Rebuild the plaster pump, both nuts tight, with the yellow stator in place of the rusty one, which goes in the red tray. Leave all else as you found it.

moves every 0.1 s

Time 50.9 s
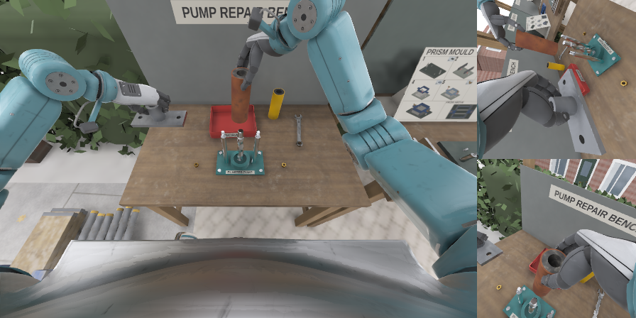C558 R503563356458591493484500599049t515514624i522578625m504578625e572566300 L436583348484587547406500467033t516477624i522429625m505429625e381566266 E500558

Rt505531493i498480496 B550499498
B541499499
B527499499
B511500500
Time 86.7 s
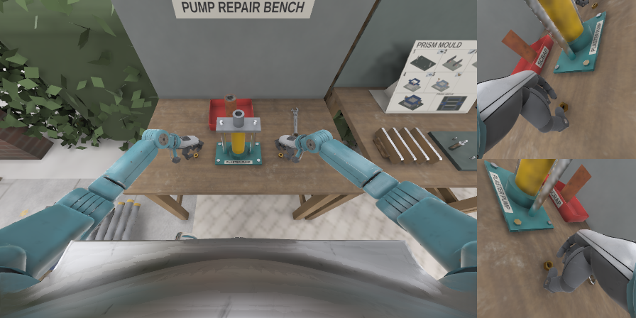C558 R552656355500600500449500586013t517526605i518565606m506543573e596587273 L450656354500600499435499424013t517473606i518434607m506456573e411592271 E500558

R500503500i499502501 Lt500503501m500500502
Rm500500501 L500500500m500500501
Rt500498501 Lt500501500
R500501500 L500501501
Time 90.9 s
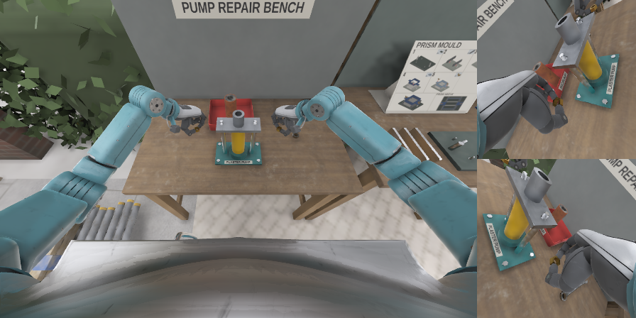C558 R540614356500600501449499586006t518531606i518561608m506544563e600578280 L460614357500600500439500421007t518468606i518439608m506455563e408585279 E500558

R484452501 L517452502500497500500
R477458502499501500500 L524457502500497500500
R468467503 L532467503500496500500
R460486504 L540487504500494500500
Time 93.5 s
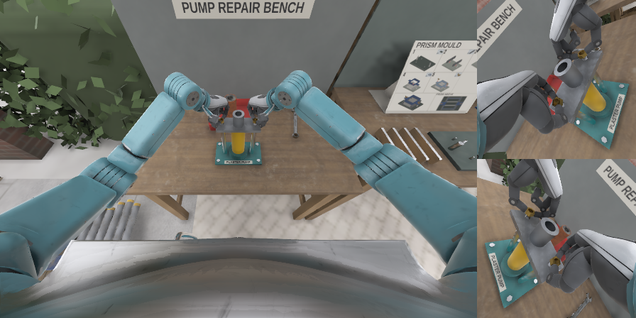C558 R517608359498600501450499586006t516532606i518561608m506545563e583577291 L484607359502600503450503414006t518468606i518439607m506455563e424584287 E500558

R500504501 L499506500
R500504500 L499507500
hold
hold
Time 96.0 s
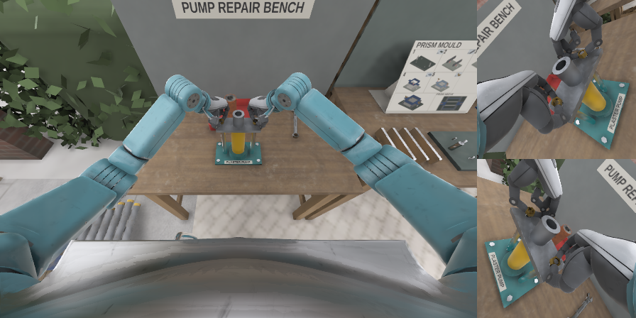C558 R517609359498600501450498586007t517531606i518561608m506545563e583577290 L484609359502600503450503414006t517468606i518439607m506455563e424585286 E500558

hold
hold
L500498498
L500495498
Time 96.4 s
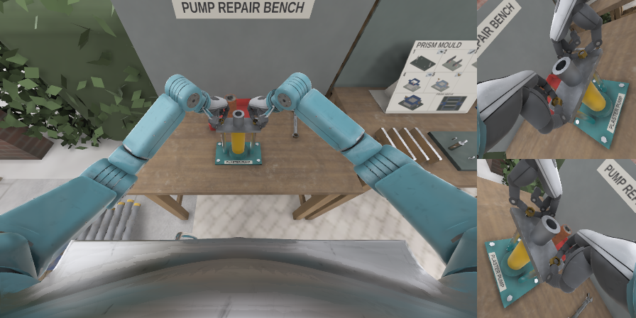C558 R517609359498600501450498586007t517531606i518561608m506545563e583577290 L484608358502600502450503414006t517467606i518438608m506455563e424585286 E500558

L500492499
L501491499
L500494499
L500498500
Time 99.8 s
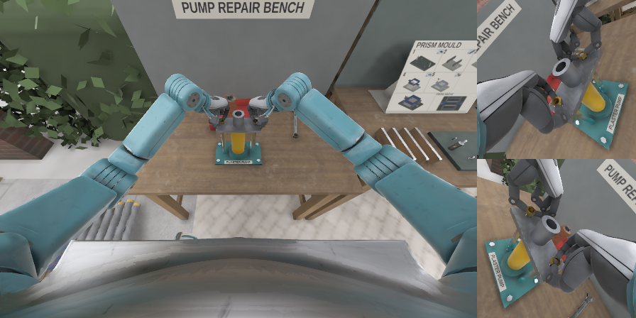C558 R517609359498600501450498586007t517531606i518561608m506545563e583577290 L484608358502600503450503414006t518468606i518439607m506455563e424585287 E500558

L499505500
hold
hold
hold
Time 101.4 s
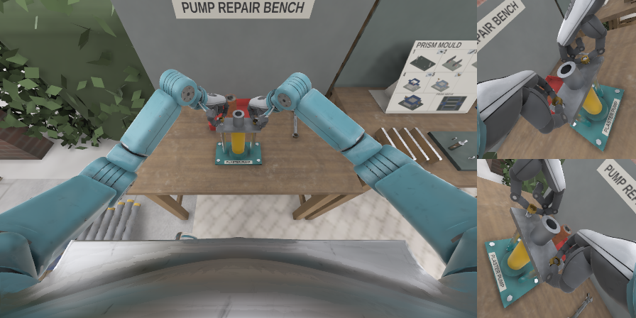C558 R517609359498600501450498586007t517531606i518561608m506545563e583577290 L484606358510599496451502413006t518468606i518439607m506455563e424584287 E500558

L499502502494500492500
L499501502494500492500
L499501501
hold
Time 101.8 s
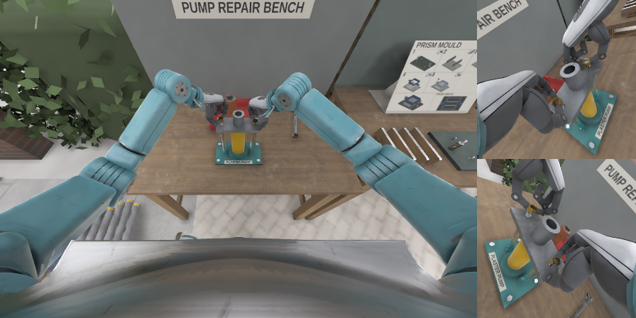C558 R517609359498600501450498586007t517531606i518561608m506545563e583577290 L484607359519598489450500413006t518468606i518439607m506455563e424584287 E500558

L500500500500500500500
L500500500
hold
L500501500499500502500
L500502500499500504500
L500503500
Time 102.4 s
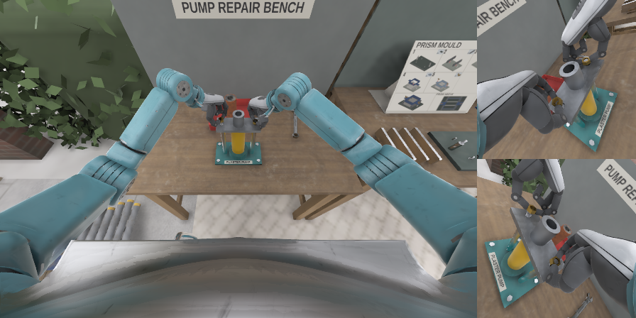C558 R517609359498600501450498586007t517531606i518561608m506545563e583577290 L484607359515598489450498413006t518468606i518439607m506455563e425584288 E500558

L500504500500500502500
L500504500
L500503500500500500500
L500504500
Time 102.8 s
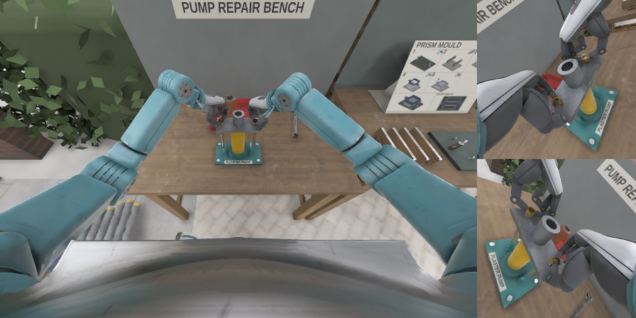C558 R517609359498600501450498586007t517531606i518561608m506545563e583577290 L484609359515598488450497413006t518468606i518439607m506455563e425584288 E500558

L500504500
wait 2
Rt501503499i501495497 Lt500497498i501505498
Rt500501500i500498499 Lt500499500i500502500
Rt500499500i500501500 Lt500501500i500499500
Rt500498500 Lt500502500i500499500
Rt500497500i500502500 Lt500502500i500498499
Rt500497501i500503500 Lt500503501i500498500
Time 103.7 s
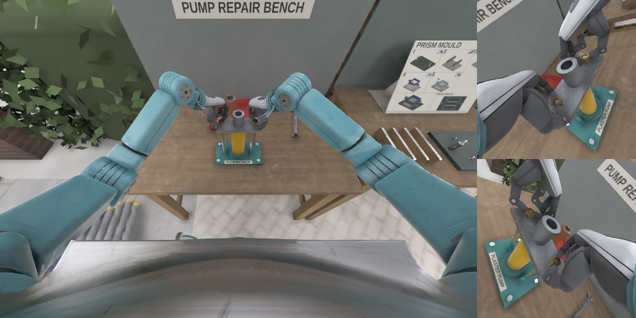C558 R517609359498600501450499586009t517529607i518563608m506545563e583577290 L484610359515598488451497413009t517470606i518437607m506455563e425584287 E500558

Rt499494500i499507500m500499502 Lt499506500i499494500m500500502
Rt500495500i499507500m500499505 Li499494500m500501506
Rm500500506 Li499495500
Rm500500506 Lt500502500m500500506
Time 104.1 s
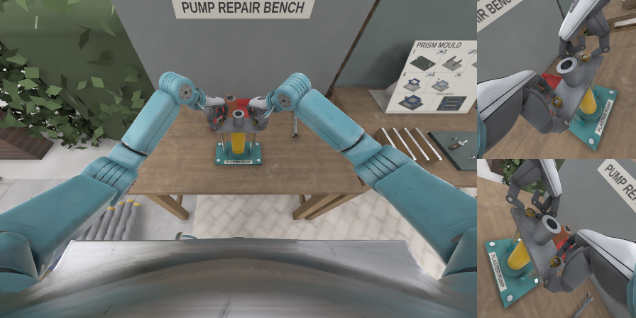C558 R517610359498600501450499586018t517524607i517570608m506544567e583577290 L484610359515598488451497413017t517475606i517431607m506456568e425584287 E500558

Rm500500506 Lm500500506
R500498500m500499505 L500497500
R500495500 L500493500
R501491500501501501500 L500488500
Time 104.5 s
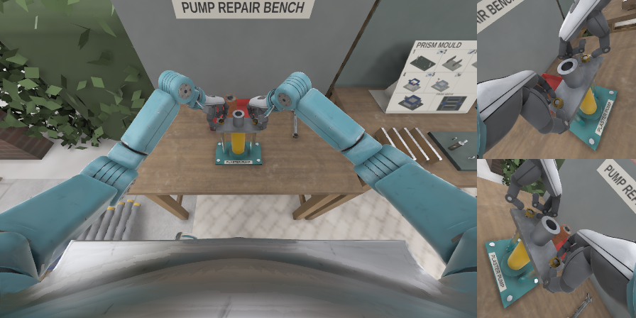C558 R517609359498600501450499586018t517523607i517570608m506544573e583577291 L484608359515598488451497413018t517476607i517430607m506456573e425584288 E500558

R501488500502501501500 L499486500502500500500m500500501
R503484499505500502500e510496499 L496483499508499499500
R505481498507500503500 L493480498513498499500
R508479496510501505500 L491479497516498499500
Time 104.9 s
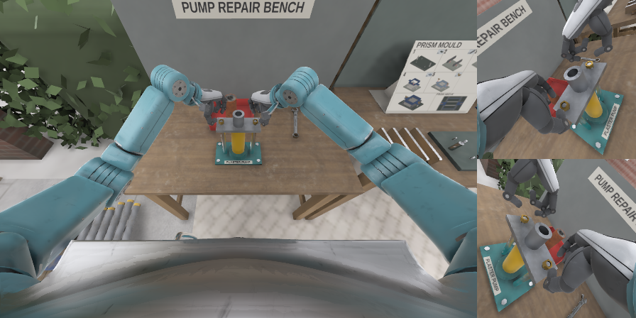C558 R518602359495600507450491586018t517523607i517570608m506544574e587576290 L483601359516599499452507413018t517476607i517430607m506456574e422584286 E500558

R509478496512502507500 L492478497517498499500
R509478496513502507500 L492479496516497498500
R509479496512501506500 L492480497516497498500
R507482497511501506500 L493483498514498499500
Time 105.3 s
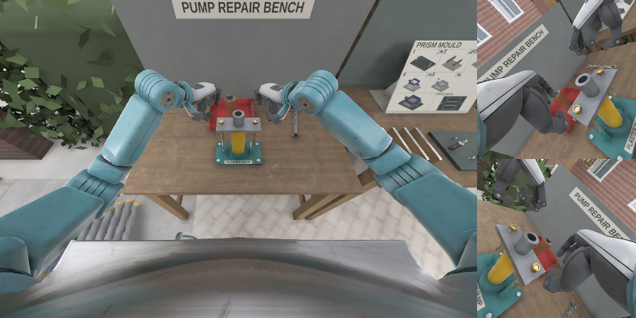C558 R522593358486596525454471584018t517523607i517570608m506544574e594578284 L479592358517596523456529415018t517476607i517430607m506456574e416588280 E500558

R506485498509501505500 L495487498511499500500
R504492499 L497493499
hold
R500500501500500500500
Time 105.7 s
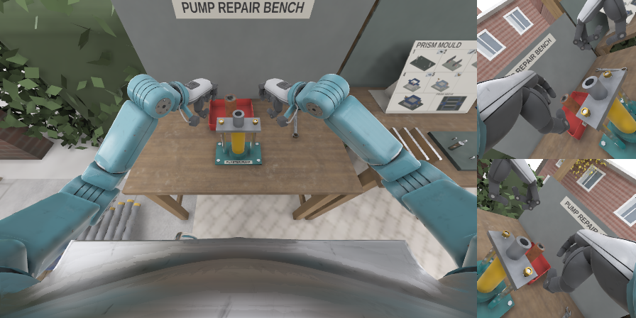C558 R523588358482593533456463582018t517523607i517570608m506544574e597579281 L478588358517593533456537418018t517476607i517430607m506456574e414589278 E500558

L500500500
R500500500
Lt513493503i499491505m500500505
Lt536476500i500469510m498489532
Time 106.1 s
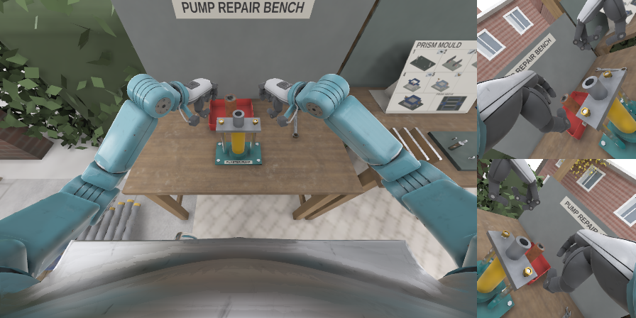C558 R523588358482593533456463582018t517523607i517570608m506544574e597579281 L478588358517593533456537418018t523474608i516426610m506457577e414589278 E500558

Lt548456490i504444501m497446551
Lt538442475i507443490m498403530
Lt509440466i508457481m500401496
Lt491457471i507482488
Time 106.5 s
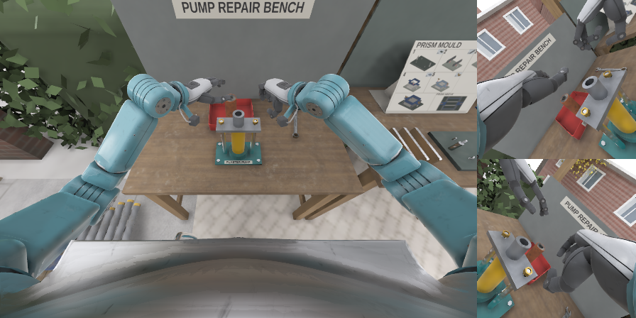C558 R523588358482593533456463582018t517523607i517570608m506544574e597579281 L478588358517593532456537418034t570410582i523362602m504359613e414589278 E500558

Lt486477484i504494494m501486491
Lt492497500i499509509m500506505
Lt497514510i492538524m499546521
Lt490529515i490571527m500587500
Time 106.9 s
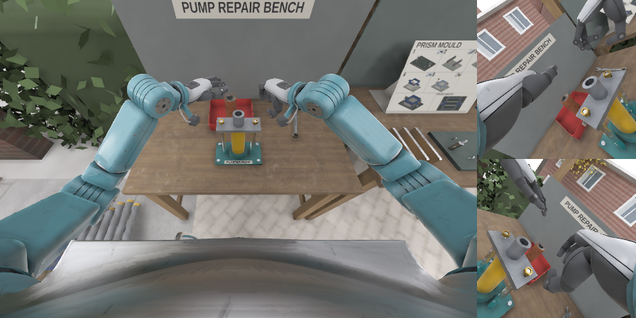C558 R523588358482593533456463582018t517523607i517570608m506544574e597579281 L478588358517593532456537418010t556404581i520380617m504377622e414589278 E500558

Lt479541510i494578516m502592465
Lt468543498i499559501m503560454
Lt475532493i502530496
Lt486519494i501509498
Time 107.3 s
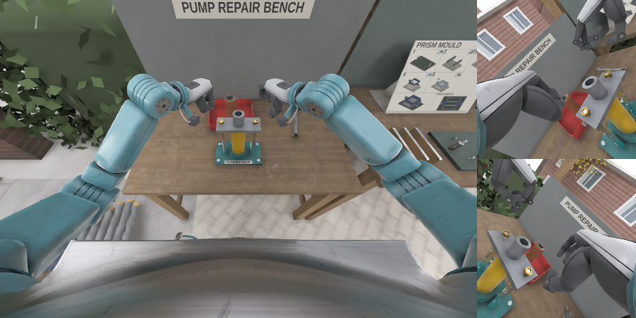C558 R523588358482593533456463582018t517523607i517570608m506544574e597579281 L478588358517593532456537418000t529450584i517452625m506456581e414589278 E500558

Lt492509496i500501500m500501493
Lt495502497
Rt513507502i500507503m500500506 Lt497501499
Rt536525500i500531509m498510532 Lt498501499m500500498
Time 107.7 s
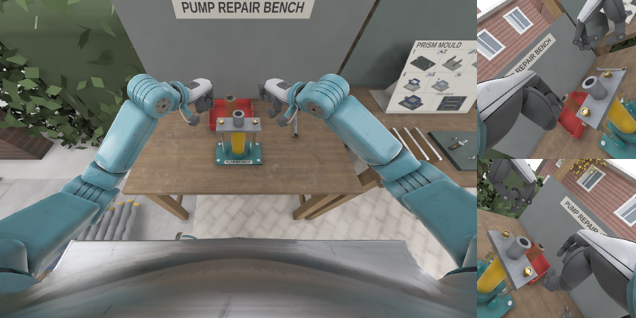C558 R523588358482593533456463582017t523526608i517574610m506543577e597579281 L478588358517593532456537418000t522455581i517452625m506456575e414589278 E500558

Rt548544489i504556501m497553551
Rt538558475i507558491m498597530
Rt509559466i508543481m500600497
Rt491543472i507516489
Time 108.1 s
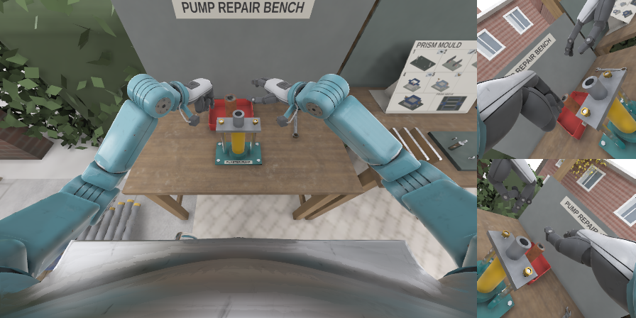C558 R523588358482593533456463582035t569589583i523638603m504641614e597579281 L478588358517593532456537418000t521456580i517452625m506456574e414589278 E500558

Rt488522485i504507493m501513492
Rt493504499i499493507m500496503
Rt497486510i492462524m499456519
Rt489471514i490430528m500414500
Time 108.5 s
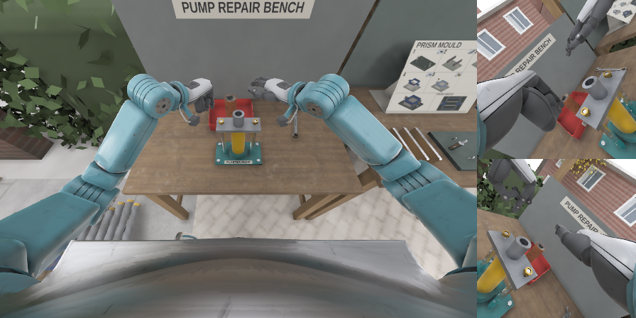C558 R523588358482593533456463582012t557596581i521620617m504624621e597579281 L478588358517593532456537418000t521456580i517452625m506456574e414589278 E500558

Rt477458509i494419516m502406465
Rt468457498i499445503m503438454
Rt475468495i501473497m502479466
Rt486483495i500494499
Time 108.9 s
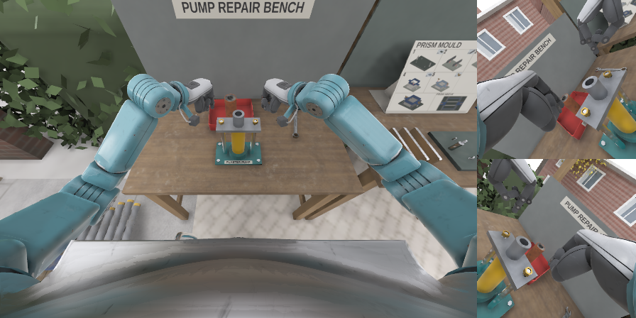C558 R523588358482593533456463582000t526549584i516554626m506544580e597579281 L478588358517593532456537418000t521456580i517452625m506456574e414589278 E500558

Ri500498499m500499494
R500503500t499498499i500497499m500500495 L500503501
R501517499t498498499i501496499 L501517503501500499500
R501531497 L502531504
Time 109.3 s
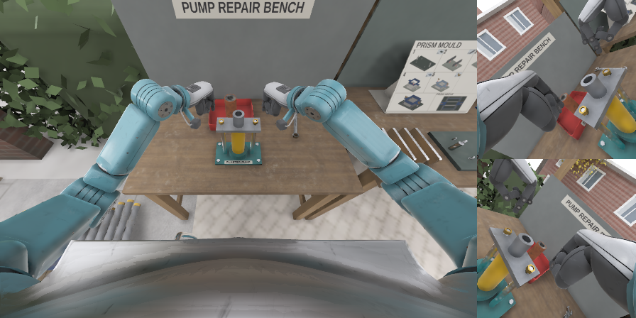C558 R524593357482593533456463582000t523545582i517549625m506544575e597580280 L478593359518593533457538418000t521456580i517452625m506456574e414590277 E500558

R501535497t499499498 L502535504
R500531498501501500500t499500498i500499500 L502531503
R499522499 L502523502
R497513499 L503514501
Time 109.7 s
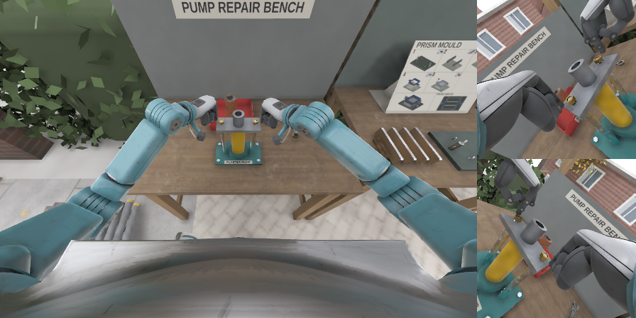C558 R523604357483593534457462582000t521544580i517548625m506544575e597585275 L479604360518593533457538418000t521456580i517452625m506456574e415593272 E500558

R492506498 L507506503
R488503496 L510502505
R485501496 L511500505
R483500497i500501500 L510500502
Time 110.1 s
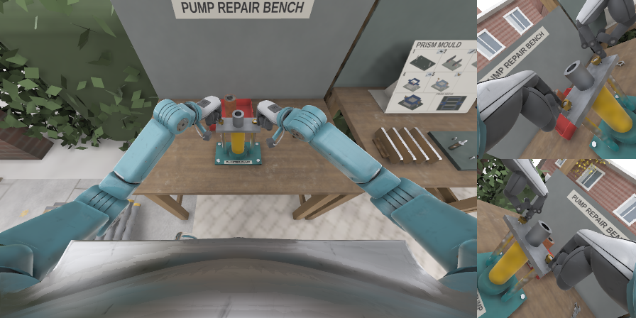C558 R519605355483593534457462582000t521544580i518543623m506544575e593587275 L483606362518593533457538418000t521456580i517451625m506456574e418594274 E500558

R481500500 L510500497
R485500505i499506502 L510500492
R490499509i498509504 L509500488
R495499511 L506500485
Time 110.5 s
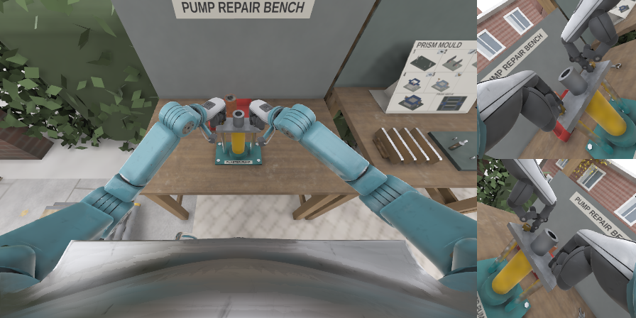C558 R513606357483593533457462582000t521544580i518546624m506544575e588588277 L486605359518592533457538418000t521456580i516447626m506456574e421595273 E500558

R502499511i499506502 L501500485i501504499
R506499508 L496500487
R510499505i499503501 L492500492i501506498
R513500502i499503501 L489500497i501507498
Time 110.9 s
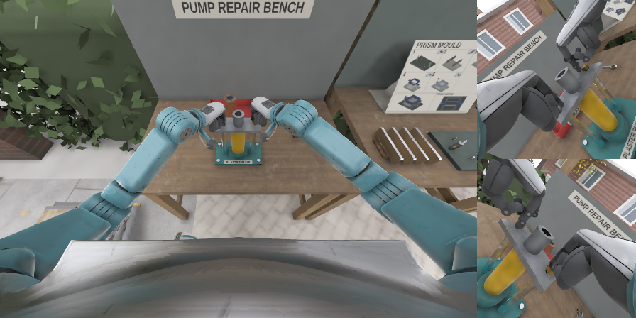C558 R516605360482592534457462582000t521544580i516553626m506544575e589587279 L486605354518593533457538418000t521456580i517451625m506456574e419597270 E500558

R514500499 L487500504i501507498
R513501495i500498499 L487500509i501506498
R509501492i501496499e513497495 L490500513i500501500
R505501490i501495498e510498495 L493500514i499498501
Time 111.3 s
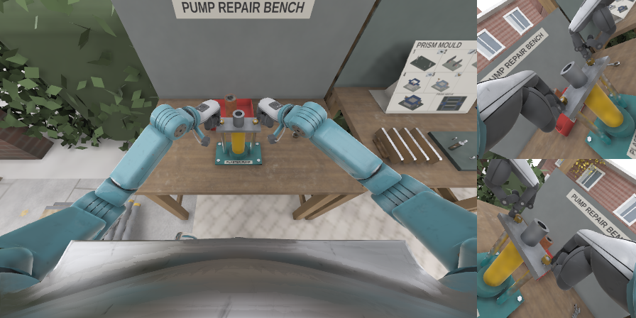C558 R521605358483592534457462582000t521544580i516554626m506544575e594586276 L482606357518593533456538418000t521457581i519461621m506456574e417595271 E500558

R499500490i501492498e504501496 L498499514
R494500492e498503498 L503499514i498492503
R488500494i501494498e493504501 L509500509
R482500495i501494498e488504503 L511500502i498494502
